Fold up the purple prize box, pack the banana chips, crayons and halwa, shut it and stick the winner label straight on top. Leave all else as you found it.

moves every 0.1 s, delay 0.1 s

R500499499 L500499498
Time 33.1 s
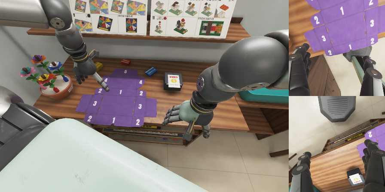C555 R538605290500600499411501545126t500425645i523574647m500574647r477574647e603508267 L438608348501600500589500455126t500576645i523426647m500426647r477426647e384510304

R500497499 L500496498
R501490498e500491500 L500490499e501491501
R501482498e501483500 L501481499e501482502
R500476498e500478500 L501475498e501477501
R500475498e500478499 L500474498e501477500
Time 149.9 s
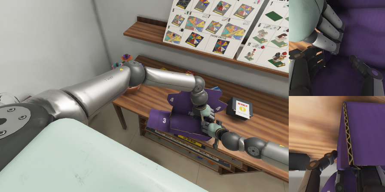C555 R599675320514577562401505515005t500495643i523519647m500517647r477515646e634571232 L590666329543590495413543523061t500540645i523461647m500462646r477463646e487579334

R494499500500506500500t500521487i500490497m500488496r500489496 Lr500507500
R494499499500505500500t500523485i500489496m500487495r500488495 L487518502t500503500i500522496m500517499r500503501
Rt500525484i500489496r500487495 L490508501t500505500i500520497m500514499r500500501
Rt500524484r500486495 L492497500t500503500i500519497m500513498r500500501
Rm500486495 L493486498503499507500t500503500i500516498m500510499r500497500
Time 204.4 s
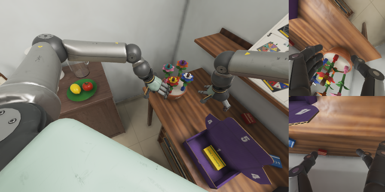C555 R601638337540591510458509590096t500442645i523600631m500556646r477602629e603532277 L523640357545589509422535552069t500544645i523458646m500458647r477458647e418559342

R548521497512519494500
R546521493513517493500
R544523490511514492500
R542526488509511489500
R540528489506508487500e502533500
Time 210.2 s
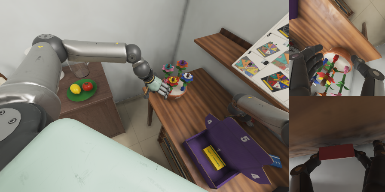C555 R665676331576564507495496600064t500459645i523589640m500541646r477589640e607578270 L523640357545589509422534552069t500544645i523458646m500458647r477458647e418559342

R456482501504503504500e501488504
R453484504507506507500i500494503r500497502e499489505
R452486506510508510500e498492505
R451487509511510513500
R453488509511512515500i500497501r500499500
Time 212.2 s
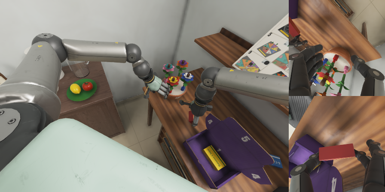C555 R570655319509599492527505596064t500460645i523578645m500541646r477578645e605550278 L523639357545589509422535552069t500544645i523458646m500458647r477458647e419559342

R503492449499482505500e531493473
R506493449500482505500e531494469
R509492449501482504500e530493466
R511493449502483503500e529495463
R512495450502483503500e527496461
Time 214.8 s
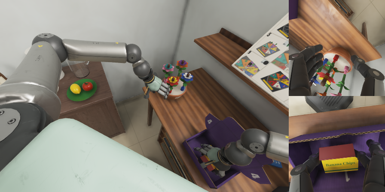C555 R581674268500600499464501593064t500460645i523578645m500541646r477578645e634562238 L523640357545589509422534552069t500544645i523458646m500458647r477458647e418559342

R494508496
R494508497
R496507497
hold
hold
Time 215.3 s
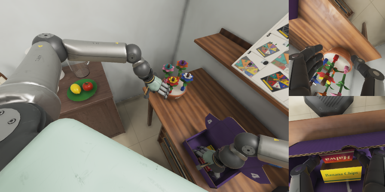C555 R578678267500600500464500593064t500460645i523578645m500541646r477578645e634565239 L523640358545589509422534552069t500544645i523458646m500458647r477458647e419559343

R500499499
hold
hold
hold
R500499499
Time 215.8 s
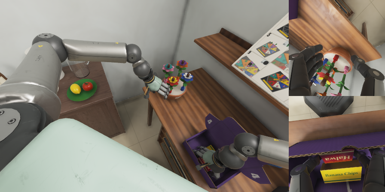C555 R578678266500600500464500593064t500460645i523578645m500541646r477578645e633565239 L523640357545589509422534552069t500544645i523458646m500458647r477458647e418559342

hold
hold
hold
Rt500513498m500480497r500499500
Rt500506499m500490499
Rt500499500m500500501r500501500
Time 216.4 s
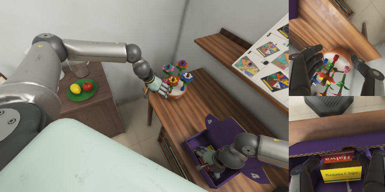C555 R578678266500600500464500593064t500459645i523578645m500541646r477577645e634564239 L523640357545589509422534552069t500544645i523458646m500458647r477458647e418559342

Rm500501500r500501500
hold
hold
Rt500487500i500525484m500498500r500524484
Rt500491501i500523486m500492500r500521486
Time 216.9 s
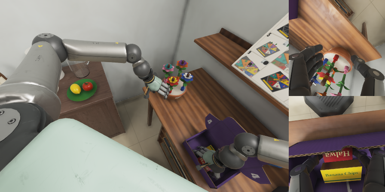C555 R578678266500600500464500593068t500458645i523578645m500544647r477579645e633564239 L523640357545589509422534552069t500544645i523458646m500458647r477458647e418559342

Rt500496501i500513492m500487499r500512492
Rt500500501i500493504m500491499r500495503
Rt500503500i500494505m500491499r500493505
Rt500505500i500493504r500493504
Ri500493504r500493504
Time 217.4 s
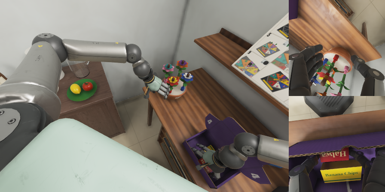C555 R578678266500600500464500593067t500450646i523591638m500535646r477590638e633564239 L523640357545589509422534552069t500544645i523458646m500458647r477458647e418559342

Rt500512499m500487498r500493504
Ri500493504
Ri500494503r500495503
Ri500494503m500486498r500495503
Ri500495502r500494503
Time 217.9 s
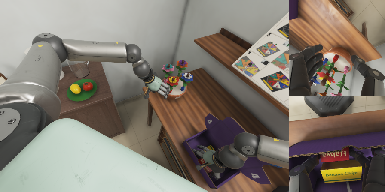C555 R578678266500600500464500593065t500453645i523582643m500535646r477583642e633564239 L523640357545589509422534552069t500544645i523458646m500458647r477458647e418559342

R500500500
R504501502
R508502503
R511502504
R510501504
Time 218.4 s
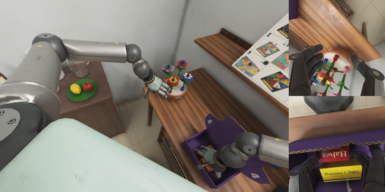C555 R581678268500600500464500593064t500453645i523578645m500535646r477578645e634564238 L523640357545589509422534552069t500544645i523458646m500458647r477458647e419559343

R507501502
R503501500
hold
hold
R500499499
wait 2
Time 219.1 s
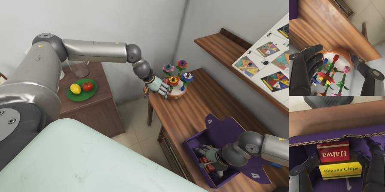C555 R582678268500600500464500593064t500453645i523578645m500535646r477578645e634563237 L523640357545589509422534552069t500544645i523458646m500458647r477458647e418559343

hold
hold
Rt500505500m500491499
Rt500501500m500498500
Rt500499500m500501500
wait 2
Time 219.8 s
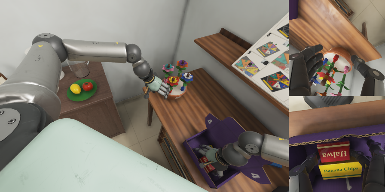C555 R582678268500600500464500593067t500452645i523578645m500536647r477578645e634563237 L523640357545589509422534552069t500544645i523458646m500458647r477458647e418559342

Rt500499500m500501500
Rt500496500i500502499m500504500r500502499
Rt500491500i500511494m500512500r500512494
Rt500492500i500517491m500513500r500517491
Rt500496500m500509500r500516490
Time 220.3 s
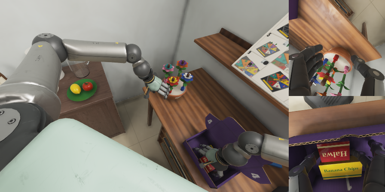C555 R582678268500600500464500593083t500445645i523587640m500546647r477588640e634564237 L523640357545589509422534552069t500544645i523458646m500458647r477458647e418559342

Rt500500499i500514491r500512491
Rt500502500i500509493r500508493
Rt500503500i500507494r500509492
Rt500503500
Rt500504500r500507494
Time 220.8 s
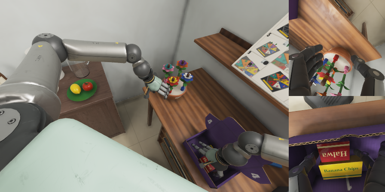C555 R582678268500600500464500593086t500445645i523601631m500549647r477598633e634563237 L523640357545589509422534552069t500544645i523458646m500458647r477458647e418559342

Rr500504496
R499499500t500501500m500499500r500503497
R498483503500499501500r500501499
R496463508501498502500t500504500i500499501m500493500r500499501
R492454515501498503500t500502500i500501500m500499500r500501500
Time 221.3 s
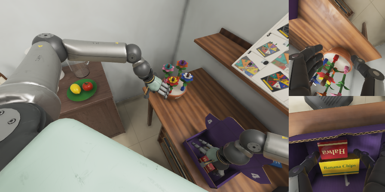C555 R581673269499600500463500593083t500448645i523602629m500549647r477603629e635562237 L523640357545589509422534552069t500544645i523458646m500458647r477458647e418559342

R488453520500497503500t500501500m500501500e499473511
R487456525500496504500e496472515
R486458528500496505500
R486459530500496505500
R486461530500496505500
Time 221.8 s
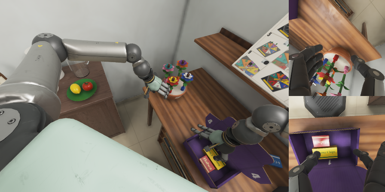C555 R575648282492600501457496590081t500449645i523602630m500548647r477602630e634548240 L523639357545589509422534552069t500544645i523458646m500458647r477458647e418559342

R486461532501496505500
R486463533501496505500
R487464535501497505500e489481517
R488465536501498505500e488481517
R490466538501499505500
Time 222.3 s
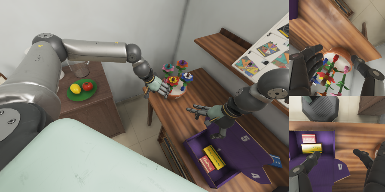C555 R568628301482598501452490587082t500449645i523602630m500549647r477602630e630538248 L523640357545589509422534552069t500544645i523458646m500458647r477458647e418559342

R493468539500501505500
R498470540499503504500
R505473540498506503500
R518484535497512500500e484485516
R533497526495519496500e485484513
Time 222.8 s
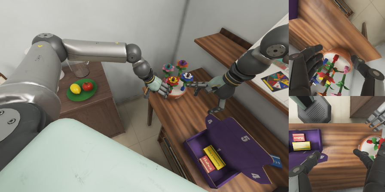C555 R569612325476597501462490592082t500449645i523602630m500549647r477602630e620528260 L523640357545589509422534552069t500544645i523458646m500458647r477458647e418559342

R542508514494522493500e491493508
R546517503495522491500e495496504
R547522495496522490500e499499501
R545523491496520489500e502504500
R543526486497519489500e504511500
